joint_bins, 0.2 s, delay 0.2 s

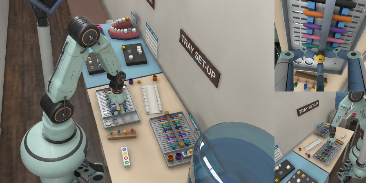R joints -29 16 138 -9 19 52, 259 157 39, -1 1 -100, 97 -25 -1, 34, tips 0 -25 133, 21 13 132, -21 13 132. Torso joints 272. Base. Camera 212 -934 1168, 10 73 -67, 99 -16 -2

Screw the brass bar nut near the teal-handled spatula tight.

128 128 127 127 129 49 60 128 128 128 128 128 128 128 128 128 128 128 128 128
